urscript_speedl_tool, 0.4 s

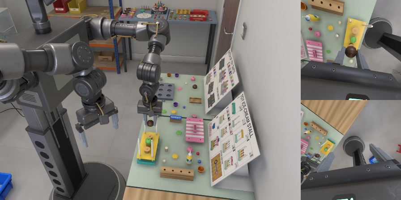R -177 583 557, 0 100 0, -74 0 -68, 110. L -15 806 841, 0 100 0, -99 0 16, 33. Base. Camera 1019, -1 62 78, 100 2 0

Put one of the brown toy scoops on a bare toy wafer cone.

speedl(in_tool([0.000, 0.000, 0.000, 0.00, 0.00, 0.00]), a=5) # right
rq_move(0) # right
speedl(in_tool([0.085, 0.023, 0.109, 0.00, 0.00, 0.00]), a=5) # left
rq_move(200) # left
set_base([0.000, 0.000, 0.000])
